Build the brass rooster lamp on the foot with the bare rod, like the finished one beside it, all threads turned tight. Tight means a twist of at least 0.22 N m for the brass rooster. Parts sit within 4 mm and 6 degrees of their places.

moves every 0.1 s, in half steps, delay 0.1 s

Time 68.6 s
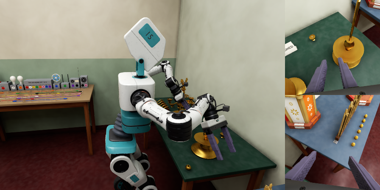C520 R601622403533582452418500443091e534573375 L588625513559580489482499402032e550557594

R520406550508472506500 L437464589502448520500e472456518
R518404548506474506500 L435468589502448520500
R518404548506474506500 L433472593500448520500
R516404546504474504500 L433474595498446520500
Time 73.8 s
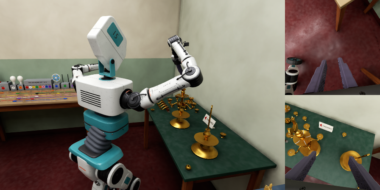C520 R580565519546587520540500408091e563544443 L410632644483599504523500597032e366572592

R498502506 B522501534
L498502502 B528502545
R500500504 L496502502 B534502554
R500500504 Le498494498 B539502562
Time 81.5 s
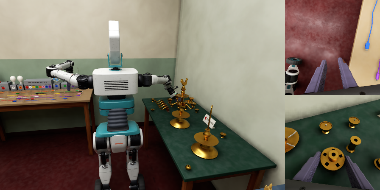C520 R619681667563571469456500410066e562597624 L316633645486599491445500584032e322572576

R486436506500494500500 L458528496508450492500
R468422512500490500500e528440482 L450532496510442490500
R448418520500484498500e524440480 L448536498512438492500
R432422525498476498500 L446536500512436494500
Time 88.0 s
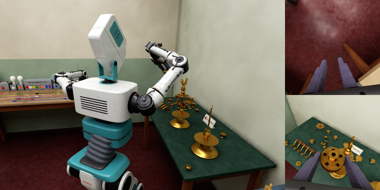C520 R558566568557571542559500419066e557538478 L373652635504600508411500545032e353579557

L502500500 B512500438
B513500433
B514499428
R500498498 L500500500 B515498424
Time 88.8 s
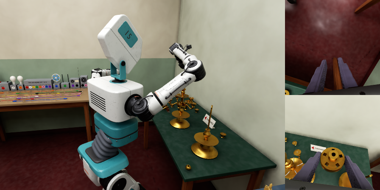C520 R604566519569571513519500402066e564538438 L466652660506600505439500579032e414579597

B515499421
B515499424
B514499428
B513499432
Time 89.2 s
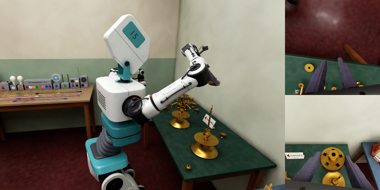C520 R618566486570571497495500400066e560538417 L516652655507600504459500591032e452579607

B512499438
R498496500 B511499444
L498500502 B510499452
R498496502 B508500460
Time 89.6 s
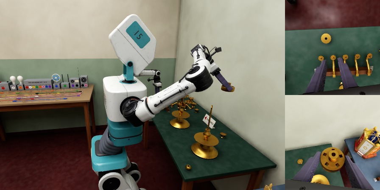C520 R623566461569571485478500402066e555538402 L552652644508600503475499597032e480579608

L496500502 B506500468
R498496504 B504500477
B503500487
R498498502 L498500502
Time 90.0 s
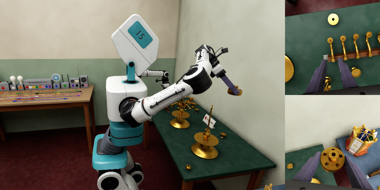C520 R624566450567571479471500404066e551538397 L566652638508600502483499598032e492580607

L498500502
hold
hold
R500498500
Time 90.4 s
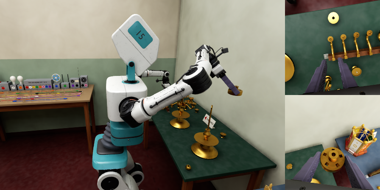C520 R624566450567571479471500404066e552538397 L566652639508600502483499598032e492580607

hold
hold
R496518518
R492538538
R488556556
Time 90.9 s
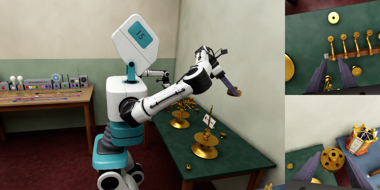C520 R624570454567571479471500404066e553539399 L566652638508600502483499598032e492580607

R485564566
R485568568500498500500
R487564564
R490554552e512514540
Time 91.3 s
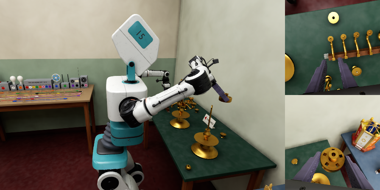C520 R621585468568571480471500404066e557544409 L566652639508600502483499598032e492580607

R492538538e506508532
R494518520
hold
R500498500
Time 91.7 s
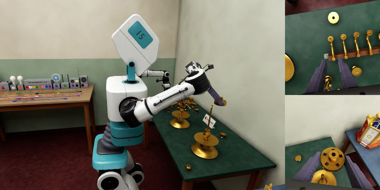C520 R620591473568571480471500404066e558545413 L566652639508600502483500598032e492580607

hold
R496498502
R486498514
R476498526
R470500532
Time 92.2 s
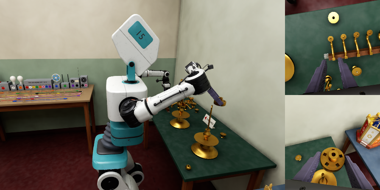C520 R618591475567571480472500404066e558545416 L566652638508600502483499598032e492580607

R470504528
R478510520
R486512514
R494514506
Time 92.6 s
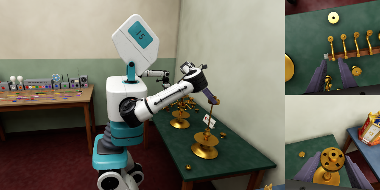C520 R613593480568571480472500404066e558545420 L566652639508600502483500598032e492580607

R498514502
R500514500
R500516500
R498526500
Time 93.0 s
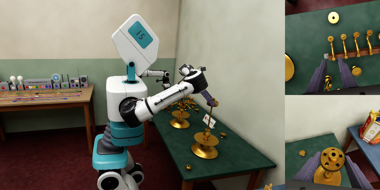C520 R612596481568571480472500404066e559547420 L566652639508600502483500598032e492580607

R498538500
R500560500e510520502
R500584500e514530504
R500600500e518542506
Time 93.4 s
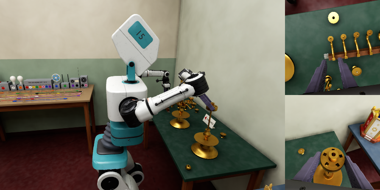C520 R612607481568571480472500404066e561552420 L566652639508600502483500598032e492579607

R498606500e518550510
R498604500e516550512
R498596500e514548512
R498572500e510538510
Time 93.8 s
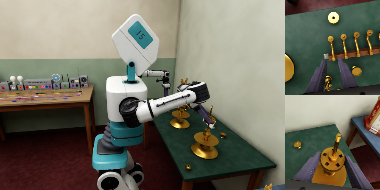C520 R612630481568571480472500404066e565563423 L566652639508600502483500598032e492579607

R500550500500500500525e506528506
R500524500e502512504
hold
R498500500
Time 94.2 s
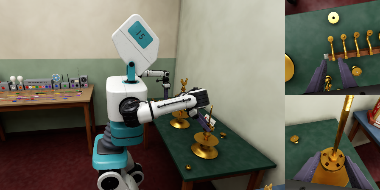C520 R612640481568571480471500404066e566566424 L566652639508600502483500598032e492579607

hold
hold
hold
hold
R482480506500498500500 L494524502
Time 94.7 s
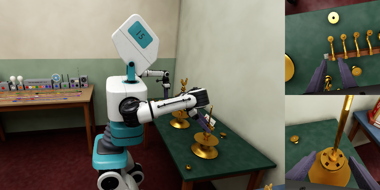C520 R612640481568571480472500404091e566566424 L566652639508600502483500598032e492580607

R464460512500496502460 L490550504
R452450516502490504460 L490556504498498500500
R448454516502482506460 L496548502
R450466514502474510460 L500528500
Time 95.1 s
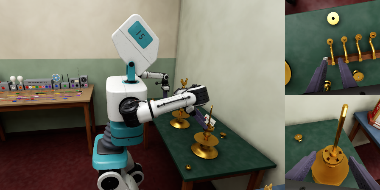C520 R604631484567572485477500403077e565560422 L564661639508600501482500598032e492583607

R454478516500466512466
R456486516500462514500
R452492516500460516500
R444490518498458518500
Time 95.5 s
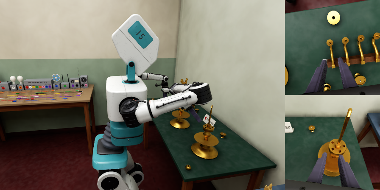C520 R594627487562578502503500400032e564557412 L564664639508600501482500598032e492584607

R434484519498458518500
R424478515498456514500e490482468
R420476509496458510500
R432480503496466508500
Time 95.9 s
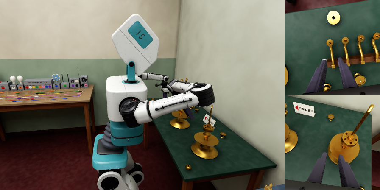C520 R579623491550585519535500406032e562554405 L564664639508600501482500598032e492583607

R452486500498476506500
R476494500500486504500
hold
hold
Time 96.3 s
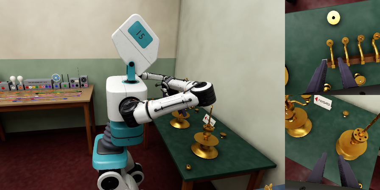C520 R570620491544586525550500413032e562554402 L564664639508600501482500598032e492583607

hold
L500522500
L500546498500502500500
L500558498
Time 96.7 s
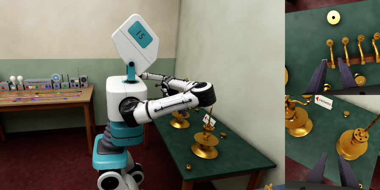C520 R570620491543586525550500413032e562554402 L564667639508600501482500598032e493585607

L500556500
L500544500502500498500
L500530500
L500516500
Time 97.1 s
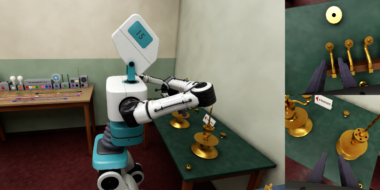C520 R570620491543587525550500413032e562554402 L565678639509600502483500599032e494589606

hold
hold
L500498500500500500468
hold
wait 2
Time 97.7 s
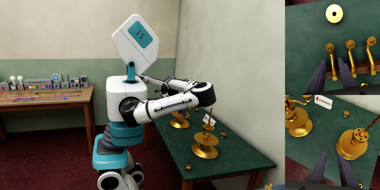C520 R570620491543587525550500413032e562554402 L565679639509600502483500599032e494589606

hold
hold
hold
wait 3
R506500484498514504500 L500484500
